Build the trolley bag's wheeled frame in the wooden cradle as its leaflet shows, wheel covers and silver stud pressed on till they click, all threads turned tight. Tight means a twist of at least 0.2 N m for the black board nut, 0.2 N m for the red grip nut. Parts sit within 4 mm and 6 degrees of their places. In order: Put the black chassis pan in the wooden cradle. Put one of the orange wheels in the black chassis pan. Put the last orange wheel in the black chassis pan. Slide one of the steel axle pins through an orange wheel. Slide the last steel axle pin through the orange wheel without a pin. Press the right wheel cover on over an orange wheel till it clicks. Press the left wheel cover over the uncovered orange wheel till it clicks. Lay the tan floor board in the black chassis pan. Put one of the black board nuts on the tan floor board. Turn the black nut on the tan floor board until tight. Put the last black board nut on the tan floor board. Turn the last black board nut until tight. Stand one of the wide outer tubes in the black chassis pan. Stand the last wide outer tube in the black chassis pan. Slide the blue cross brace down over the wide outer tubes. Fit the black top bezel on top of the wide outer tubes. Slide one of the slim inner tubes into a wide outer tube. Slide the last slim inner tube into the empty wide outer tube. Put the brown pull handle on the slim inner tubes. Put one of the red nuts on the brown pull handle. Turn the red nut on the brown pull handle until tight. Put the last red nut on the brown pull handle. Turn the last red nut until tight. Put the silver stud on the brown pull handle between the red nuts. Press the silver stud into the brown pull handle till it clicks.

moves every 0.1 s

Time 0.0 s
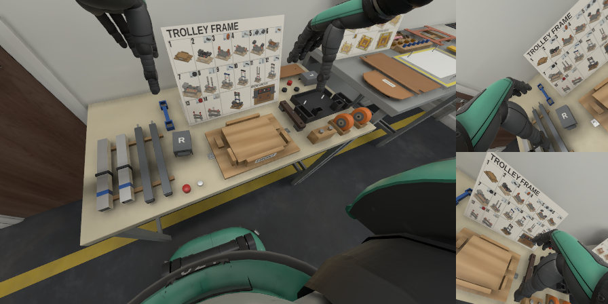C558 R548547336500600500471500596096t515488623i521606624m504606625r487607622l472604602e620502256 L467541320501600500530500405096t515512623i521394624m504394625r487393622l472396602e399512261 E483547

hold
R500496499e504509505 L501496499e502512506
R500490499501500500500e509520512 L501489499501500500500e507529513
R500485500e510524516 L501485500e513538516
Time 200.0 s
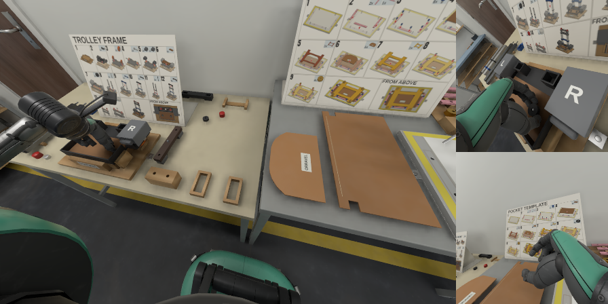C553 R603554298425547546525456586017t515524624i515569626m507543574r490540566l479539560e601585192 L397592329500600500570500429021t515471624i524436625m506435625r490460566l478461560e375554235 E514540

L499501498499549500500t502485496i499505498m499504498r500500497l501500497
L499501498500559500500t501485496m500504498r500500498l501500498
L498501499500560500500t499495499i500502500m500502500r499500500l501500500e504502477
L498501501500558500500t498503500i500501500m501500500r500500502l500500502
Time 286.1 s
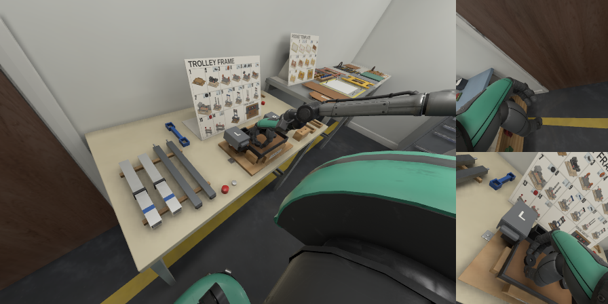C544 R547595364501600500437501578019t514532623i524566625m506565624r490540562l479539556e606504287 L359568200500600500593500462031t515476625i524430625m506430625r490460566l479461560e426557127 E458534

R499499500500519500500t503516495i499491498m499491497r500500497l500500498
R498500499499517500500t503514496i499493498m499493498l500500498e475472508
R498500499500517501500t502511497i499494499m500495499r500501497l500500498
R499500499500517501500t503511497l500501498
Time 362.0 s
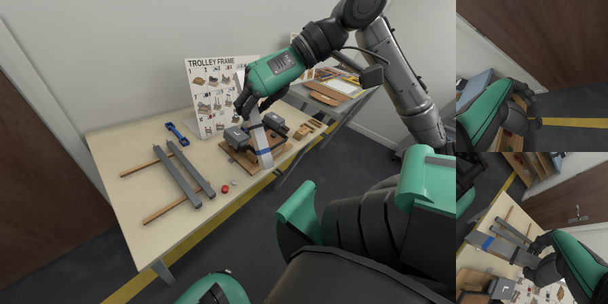C544 R525544333491591541411512455022t515529624i523566625m507566625r490543556l478542551e610540295 L359568199500600500593500462031t515476625i524430625m506430625r490460566l479461560e426557127 E458534

R543478526515499509500
R539486536515497510500e508520476
R533496545515495511500e505518482
R527503550514493512500e501514491
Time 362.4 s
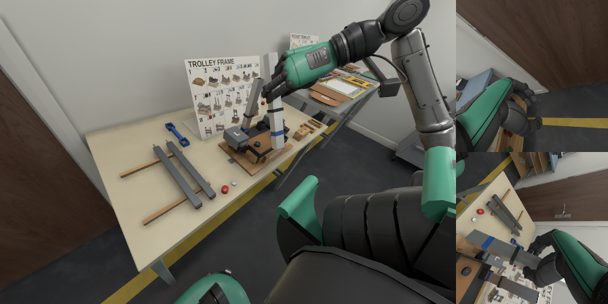C544 R539539349476578558412508453022t515529624i523566625m507566625r490543556l478542551e614547285 L359569200500600500593500462031t515476625i524430625m506430625r490460566l479461560e426557127 E458534

R523508552513492512500e500509496
R522510553514492512500e497509503
R521510554514492512500
R521511554514492512500
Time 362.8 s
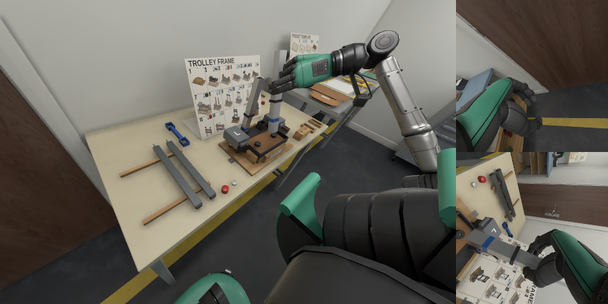C544 R548543370457561567417502444022t515529624i523566625m507566625r490543556l478542551e613550286 L359568199500600500593500462031t515476625i524430625m506430625r490460566l479461560e426557127 E458534

R521511554514492512500
R521511554514492512500
R519512548513493511500
R515514540510495509500
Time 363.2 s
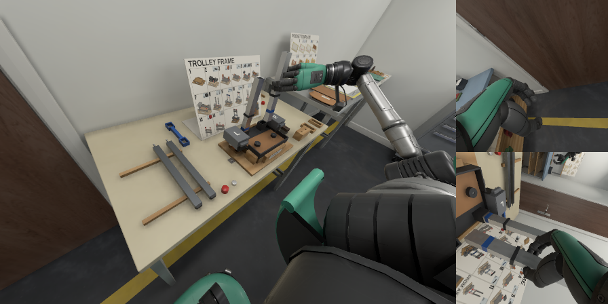C544 R555547391441540570423500436022t515529624i523566625m507566625r490543556l478542551e609548294 L359568199500600500593500462031t515476625i524430625m506430625r490460566l479461560e426557127 E458534

R509517525507497505500
R504518512504498502500
R501512503
R500504501
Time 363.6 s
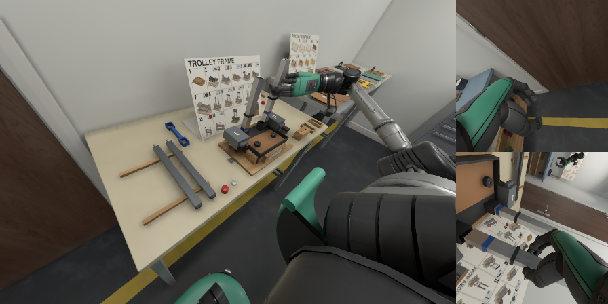C544 R557552396438535570425500434022t515529624i523566625m507566625r490543556l478542551e607547299 L359568199500600500593500462031t515476625i524430625m506430625r490460566l479461560e426557127 E458534

hold
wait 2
R500501499501501501500
R500501499503501502500
R500501500
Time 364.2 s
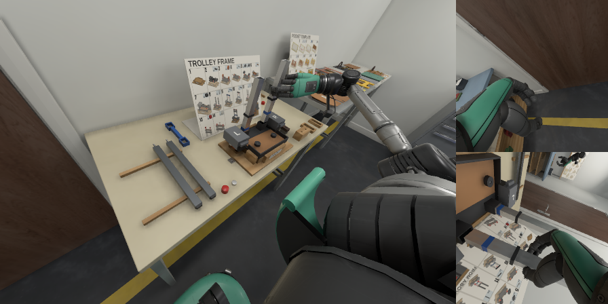C544 R557553396438533572424501435022t515529624i523566625m507566625r490543556l478542551e607548298 L359568199500600500593500462031t515476625i524430625m506430625r490460566l479461560e426557127 E458534

R500500500501500501500
hold
hold
R499501500
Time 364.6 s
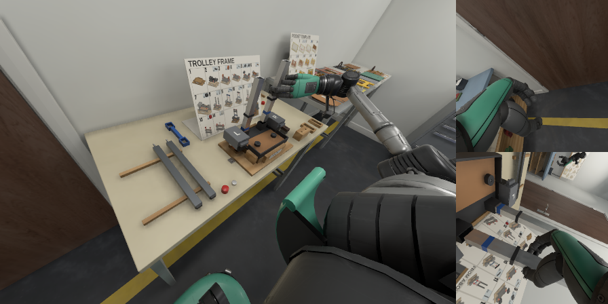C544 R557553396438532572424501435022t515529624i523566625m507566625r490543556l478542551e608548297 L359568199500600500593500462031t515476625i524430625m506430625r490460566l479461560e426557127 E458534

R499504500
R499506500
R500507500
R500508500
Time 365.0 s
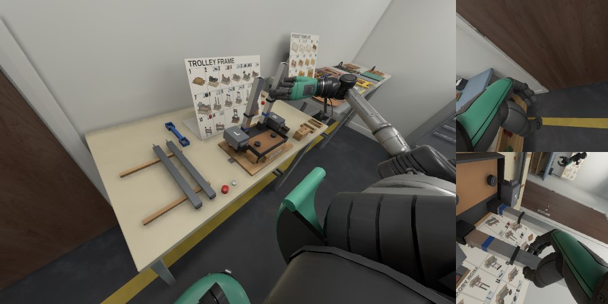C544 R556556396438532572424501435022t515529624i523566625m507566625r490543556l478542551e608548297 L359568199500600500593500462031t515476625i524430625m506430625r490460566l479461560e426557127 E458534

R500508500
hold
hold
hold
R501508500
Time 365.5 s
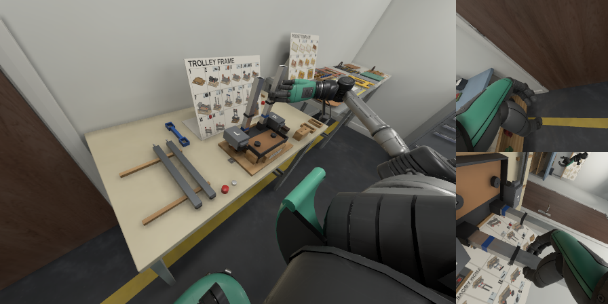C544 R556557396438532572424501435022t515529624i523566625m507566625r490543556l478542551e608549297 L359568199500600500593500462031t515476625i524430625m506430625r490460566l479461560e426557127 E458534

R501516500500500501500
R501518500e499507498
R500514500
R500508499
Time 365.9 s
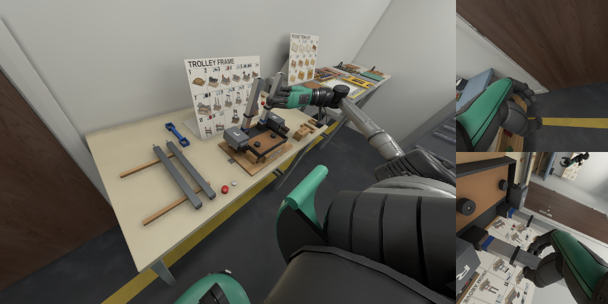C544 R557564397438531572424500435022t515529624i523566625m507566625r490543556l478542551e607551297 L359568200500600500593500462031t515476625i524430625m506430625r490460566l479461560e426557127 E458534

hold
hold
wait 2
Rt501511497i499494499m499494498
Rt501500500i500499500m500499500
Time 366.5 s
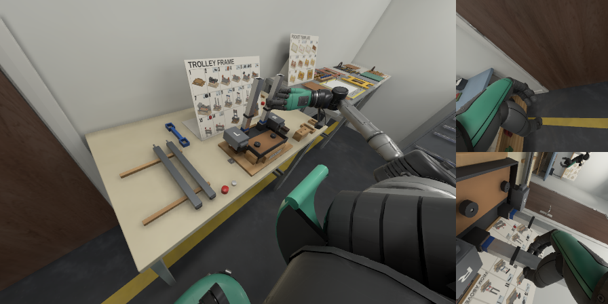C544 R557565396438531572424500435023t515528624i523566625m506566625r490543556l478542551e607551297 L359569200500600500593500462031t515476625i524430625m506430625r490460566l479461560e426557127 E458534

Rt500499500i500501500m500501500
Rt500499500i500502500m501502500
Rt500499500i500502500m500502500
Rt500498500i500503500m500503500
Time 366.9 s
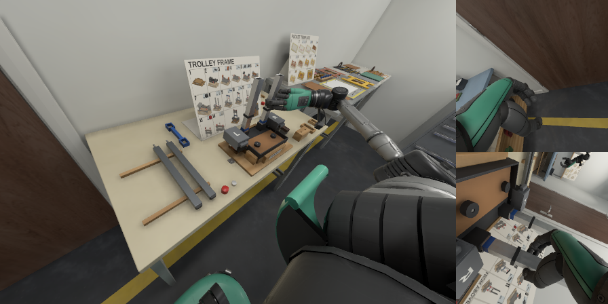C544 R557565396438531572424500435028t515526624i523569625m507569625r490543556l478542551e607551297 L359569200500600500593500462031t515476625i524430625m506430625r490460566l479461560e426557127 E458534

Rt500491500i500508500m500508500r500500503l501498502
Rt500491500i500508500m500508500r500499504l501497503
Rr500498507l500498506
hold
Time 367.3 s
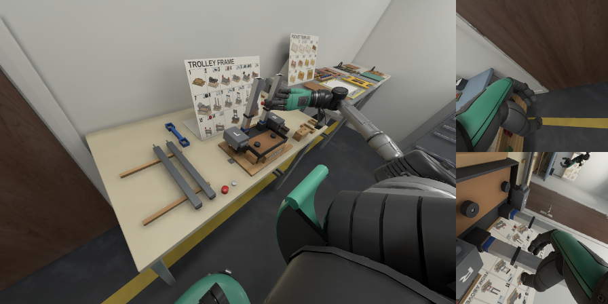C544 R557565396438531572424500435045t514517624i523577625m507577625r490541562l478539556e607551297 L359569200500600500593500462031t515476625i524430625m506430625r490460566l479461560e426557127 E458534

Rr499501503l500500503
Rr500500502l501500502
R501498498r500500502
R505495495r500499502l500500502
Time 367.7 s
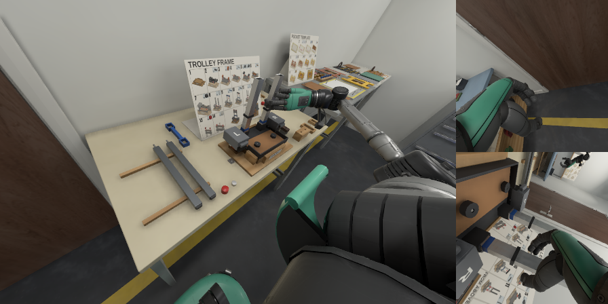C544 R557565396438531572424500435046t514517624i523577625m507577625r490541565l479539558e607551297 L359569200500600500593500462031t515476625i524430625m506430625r490460566l479461560e426557127 E458534

R508492492
R508490491l500500501
R507488491
R507486491
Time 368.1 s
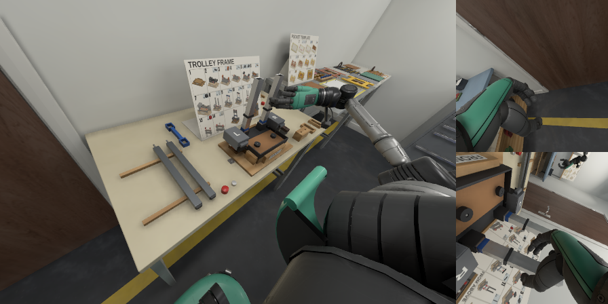C544 R560561392438531572424500435046t514517624i523577625m507577625r490541566l479539560e609552294 L359569200500600500593500462031t515476625i524430625m506430625r490460566l479461560e426557127 E458534

R506488493
R503493496
hold
hold
hold
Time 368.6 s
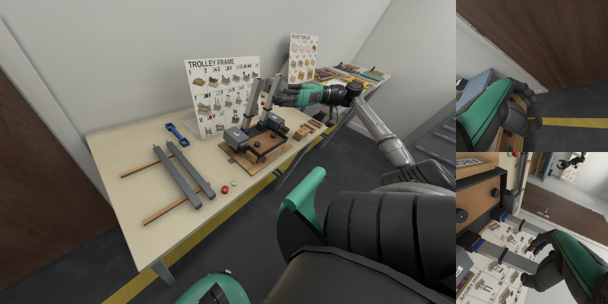C544 R561558391438531572424500435046t514517624i523577625m507577625r490541566l479539560e609553292 L359569200500600500593500462031t515476625i524430625m506430625r490460566l479461560e426557127 E458534

R499484496498503497500t501505500i500496500m500495500
R498467492495507494500
R497451487493510492500i500496500m500495500
R496444486491512491500t500503500i500496500m500495500
